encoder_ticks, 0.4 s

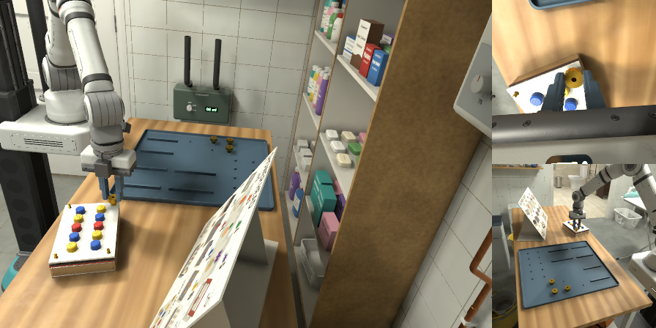R joints 57 36 95 0 49 -144, 366 -478 79, 0 0 -100, 100 -6 0, 23. Torso joints 485. Base. Camera 643 -1196 614, 4 86 -50, 99 1 10
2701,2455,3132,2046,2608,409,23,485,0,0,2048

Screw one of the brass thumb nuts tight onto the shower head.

2700,2457,3131,2047,2605,630,18,485,0,0,2048
